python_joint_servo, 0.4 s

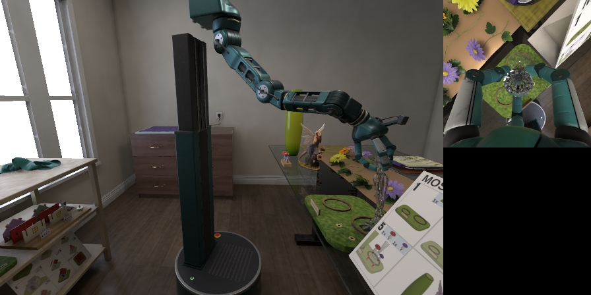R joints 30 42 46 47 -50 94, 671 -265 235, 37 -21 -90, -82 -52 -22, 27, tips 0 -22 151, 21 12 150, -16 9 150. Torso joints 831. Base. Camera 415 -1021 458, -34 91 -24, 94 34 -2
arm.servo_j([0.517, 0.725, 0.807, 0.813, -0.872, 1.634])
arm.gripper.move(0.027)
arm.move_thumb(0.000, -0.022, 0.151)
arm.move_index(0.021, 0.012, 0.150)
arm.move_middle(-0.016, 0.009, 0.150)
torso.move(0.831)
base.move(0.000, 0.000, 0.000)

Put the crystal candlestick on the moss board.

arm.servo_j([0.515, 0.725, 0.810, 0.809, -0.873, 1.639])
arm.gripper.move(0.045)
arm.move_thumb(0.000, -0.037, 0.151)
arm.move_index(0.029, 0.016, 0.148)
arm.move_middle(-0.023, 0.013, 0.148)
